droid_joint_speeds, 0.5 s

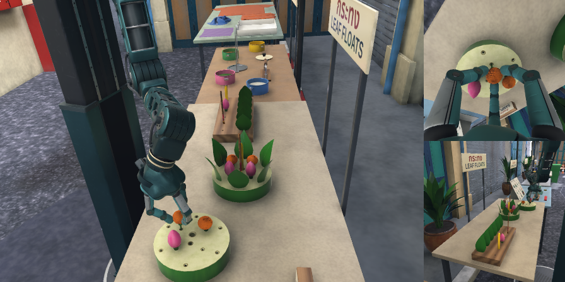R joints 44 14 80 -29 -99 -84, 328 -276 93, 14 13 -98, 79 58 18, 28, tips 0 -21 152, 19 11 153, -21 12 152. Torso joints 839. Base. Camera 690 -760 629, -40 77 -50, 90 42 -8

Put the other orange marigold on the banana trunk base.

[0.00, 0.01, -0.17, 0.01, 0.14, 0.08, 0.91, 0.000, 0.000, 0.000, 0.001, -0.004, -0.001, 0.000, 0.000, 0.000, 0.000, 0.000, 0.000, 0.000]
